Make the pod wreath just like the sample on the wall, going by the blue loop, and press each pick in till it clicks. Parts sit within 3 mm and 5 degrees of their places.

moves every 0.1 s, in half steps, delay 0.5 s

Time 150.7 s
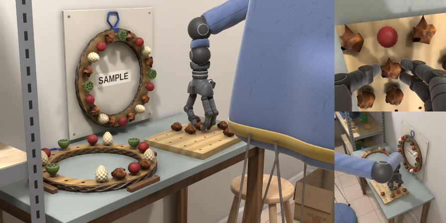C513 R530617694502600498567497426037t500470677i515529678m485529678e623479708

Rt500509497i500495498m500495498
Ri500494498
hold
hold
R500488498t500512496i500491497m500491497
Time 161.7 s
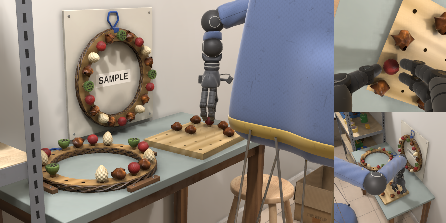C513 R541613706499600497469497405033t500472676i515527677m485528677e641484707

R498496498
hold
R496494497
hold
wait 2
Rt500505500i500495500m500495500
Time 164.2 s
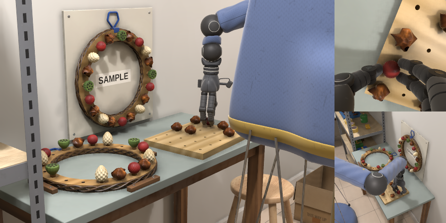C513 R541616706499600497469497405026t500475677i515524678m485523678e640485707

R500482498t500515495i500488496m500489497
R500474498
R500470498
R500466498
R499462496
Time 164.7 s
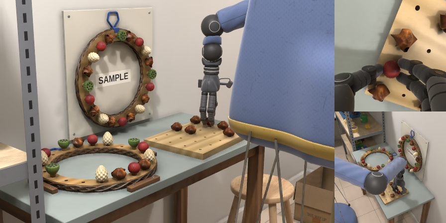C513 R541616706499600497469497405026t500475677i515524678m485523678e640484707

R493450491
R485440479
R465448454i500487496m500489496e471478503
R443466428t500515494e438482508
R423482409e413488510
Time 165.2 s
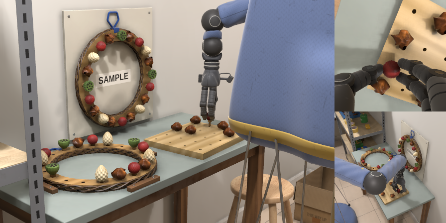C513 R541610706499600497469497405025t500476676i515524678m485522678e642482706

R417494400e399496508
R415498395e392500505
R417496396e389500500
R418496394498500500500e389504498
R416498393e382504491
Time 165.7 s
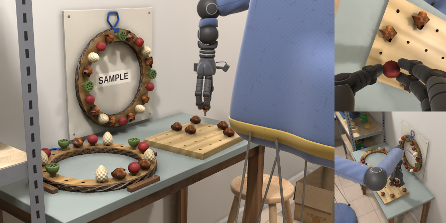C513 R534598698499600497469497405025t500476676i515524678m485522678e636477707

R416498393e379504485
R415496395500500500500e382504481
R414496395e379506474
R415498395e381512469
R416498393e382510463
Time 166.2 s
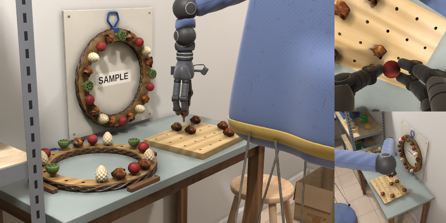C513 R512598672500600497469498405025t500476676i515524678m485522678e607475708

R415496395498500500500e382508455
R415498395e381508447
R415500395
R415498395500500500500
R417496396
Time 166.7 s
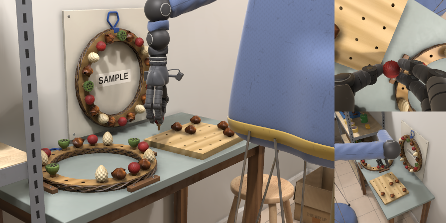C513 R489598644501600497469498405025t500476676i515524678m485522678e573475702

R415496395e396508427
R415498395e400496419
R417498398e401472409
R419496398e408474406
R417494400e416492407
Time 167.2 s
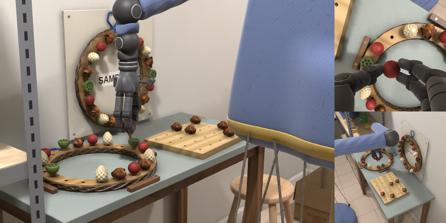C513 R466598617502600497469497405025t500476676i515524678m485522678e541477687

R422502403500500500500e423510411
R427502411e430482406
R439506423e441484414
R458518445e461504441
R477532468
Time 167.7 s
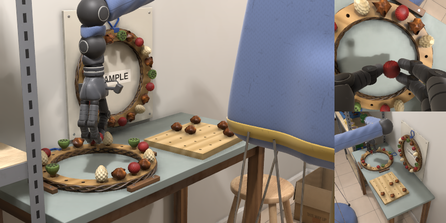C513 R444598590502600497469498405025t500476676i515524678m485522678e513473664

R492526489
hold
hold
hold
hold
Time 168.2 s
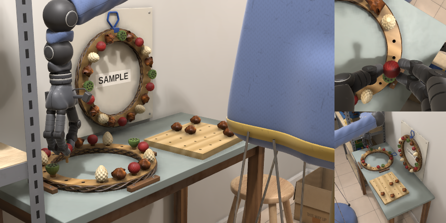C513 R427600569503600497469498405025t500476676i515524678m485522678e496472642

hold
hold
hold
R502500498
hold
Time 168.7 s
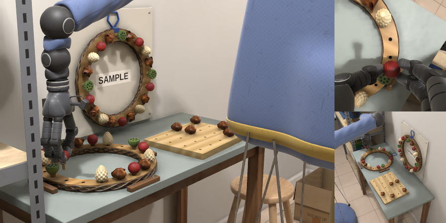C513 R425604568502600497469498405025t500476676i515524678m485522678e495475640

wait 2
R507512497
R511528496
R509534495
R505528497
R500522498
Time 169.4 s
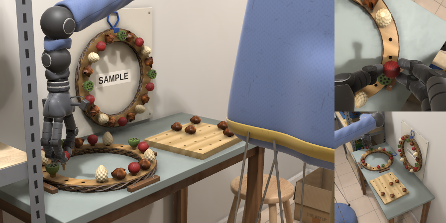C513 R425604568502600497469498405025t500476676i515524678m485522678e495475640

R500516498
hold
R502500498
hold
hold
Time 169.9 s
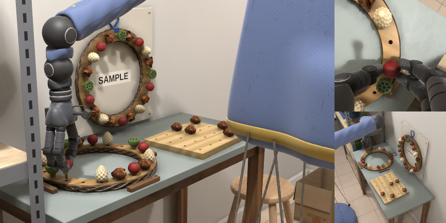C513 R427611567502600497469498405025t500476676i515524678m485522678e495479640

R500508498t500511496i500490497m500491497
R500516498t500504499i500497499m500497499
R500514498t500499500i500501500m500501500
R500504500t500498500i500502500m500502500
Rt500497500i500503500m500503500
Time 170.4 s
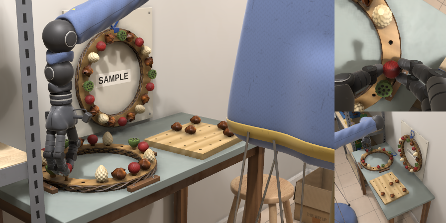C513 R427613567502600497469498405025t500476676i515524678m485522678e494481640

Ri500503500m500503500
R500496498
R500492498t500499500m500502500
R502476500t500499500m500502500e503484505
R503462505e507476509
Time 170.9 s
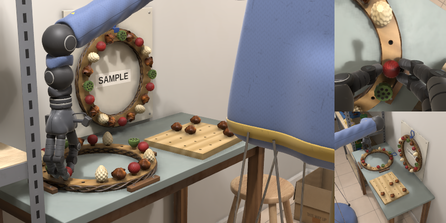C513 R427615567502600497469498405029t500473677i515526678m485524678e494483640

R507462517t500499500e512476516
R514476527e518484527
R512490526e516492525
R507498517
R503512505
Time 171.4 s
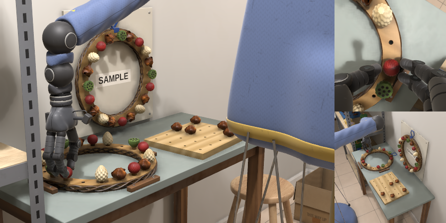C513 R427612568502600497469498405034t500471677i515528678m485527678e494482640

R500518498
R501514496
hold
hold
R511480506500498498500t500495500i500507501m500508502
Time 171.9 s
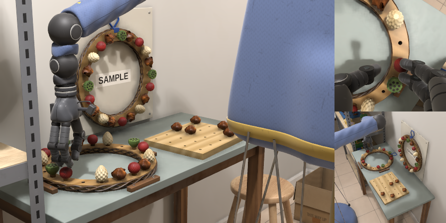C513 R429609573502600497469498405035t500471677i515528678m485528678e498477645

R524456516502496498500i500508501m500509502
R547452536502492500500i500505501m500506501e534456540
R572468554502486500500t500499500i500501500m500501500
R596486572500480500500m500499499
R606494582500478498500m500498499e579480588
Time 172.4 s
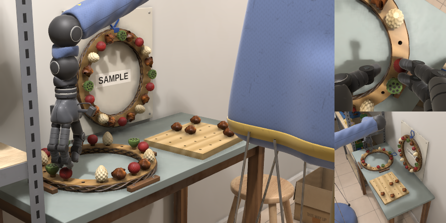C513 R429610573502600496469497405035t500470677i515527678m485527677e498478646

R610498586500474498500e585480587
R608498584500472500500e590478581
R608500582500470500500e595480578
R608498582500468498500e601482577
R608496584500466498500e602484569
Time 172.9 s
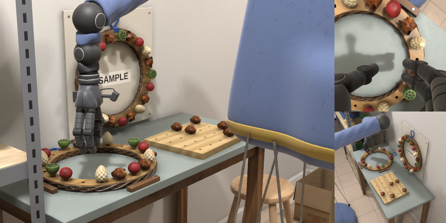C513 R446602587502600497480497402045t500466677i515533678m485533678e509470659

R608498584500466498500e611484568
R608498584500466498500e615484563
R608498584500466500500e622488558
R608498582500466500500e627488553
R608498582500466500500e634488548
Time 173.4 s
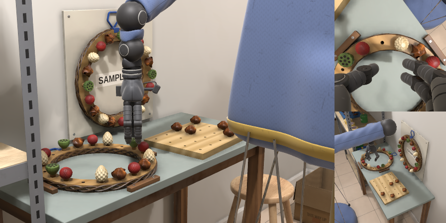C513 R475602610502600497508497400045t500466677i515533678m485533678e534464681

R608498584500468498500
R608498584500468498500
R608498584500468498500e651502530
R608498582502470500500e655502521
R606496582502474500500e654504511
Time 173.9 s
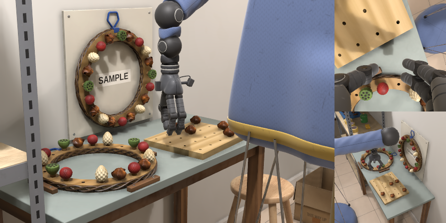C513 R504602633501600497538497408045t500466677i515533678m485533678e566459697

R605498580500476498500e652512502
R594498574500480498500e638516496
R579500561502484498500
R559504546502488498500e592534494
R541510533e574546496
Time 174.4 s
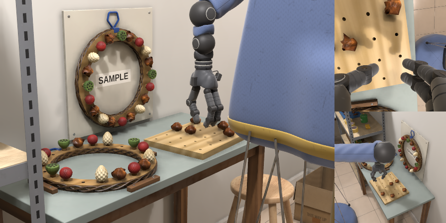C513 R533602655501600497563497422045t500466677i515533678m485533678e606459705

R521508518e541534498
hold
R498496498502498500500
hold
R500496498500500500500
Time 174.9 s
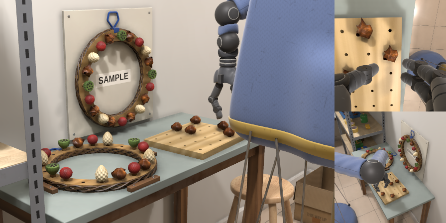C513 R554603672502600497574497433045t500466677i515533678m485533678e640464704

hold
hold
hold
hold
R499496496
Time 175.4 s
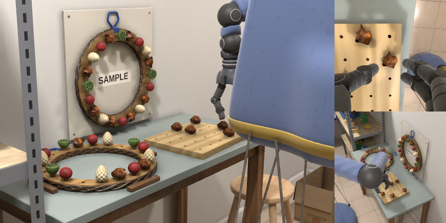C513 R556604674502600498575497433045t500466677i515533678m485533678e645468704

hold
hold
hold
R498514498e502524502
R498534500e505548505
R500552500e511572506
